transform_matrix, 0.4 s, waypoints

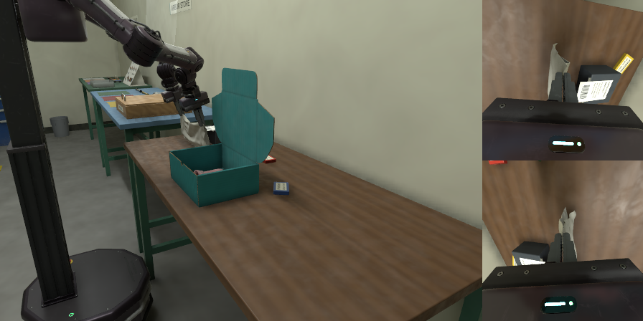R 522 -127 146, 28 0 -96, -96 0 -28, 2. L 522 126 146, 29 0 -96, 96 0 29, 2. Base. Camera 22 -1385 446, 45 83 -33, 88 -48 0
right matrix: 0.003 -0.959 0.284 0.522 -1.000 -0.002 0.001 -0.127 0.000 -0.284 -0.959 0.146; gripper: 0.002
left matrix: -0.001 0.957 0.289 0.522 1.000 0.001 0.000 0.126 -0.001 0.289 -0.957 0.146; gripper: 0.002
base: 0.000 0.000 0.000

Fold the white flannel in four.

right matrix: 0.002 -0.948 0.317 0.514 -1.000 -0.003 -0.003 -0.127 0.004 -0.317 -0.948 0.130; gripper: 0.001
left matrix: 0.000 0.947 0.320 0.514 1.000 0.001 -0.002 0.126 -0.003 0.320 -0.947 0.129; gripper: 0.000
